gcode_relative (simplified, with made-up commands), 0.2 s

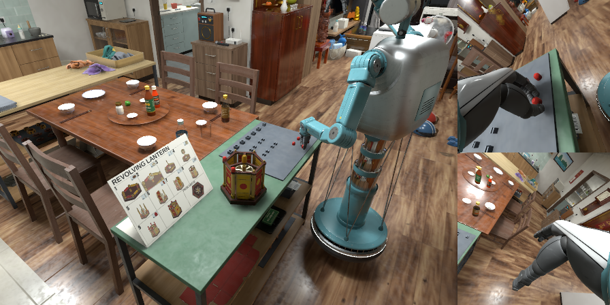R 460 -109 691, 0 0 -100, 100 0 0, 96, tips 15 -12 123, 21 106 124, 4 106 125. L 298 211 24, 0 0 -100, -71 70 0, 19, tips 16 -31 125, 21 -66 125, 4 -65 126. Base. Camera -550 1433 927, 65 -51 -55, -62 -79 0

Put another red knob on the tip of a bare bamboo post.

T2 G91 G1 X0.0 Y0.0 Z0.0 A0.0 B0.0 C0.0 S11.1
T2 M100 (thumb) -0.4 -1.0 -0.5
T2 M100 (index) -0.7 2.1 -0.7
T2 M100 (middle) 0.0 3.4 0.0
